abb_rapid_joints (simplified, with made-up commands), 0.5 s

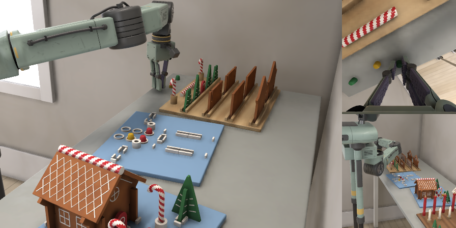R joints -42 99 -99 63 -77 86 132, 409 622 28, -1 0 -100, -47 -88 0, 14. Torso joints 618. Base. Camera 910 -547 474, -33 85 -40, 93 38 3
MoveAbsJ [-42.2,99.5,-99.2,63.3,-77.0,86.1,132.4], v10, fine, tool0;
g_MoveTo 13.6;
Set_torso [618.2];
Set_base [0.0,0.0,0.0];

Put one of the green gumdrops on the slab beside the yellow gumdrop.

MoveAbsJ [-27.9,105.1,-95.4,84.1,-74.3,86.1,138.4], v200, fine, tool0;
g_MoveTo 11.6;
Set_base [-0.1,0.0,0.0];
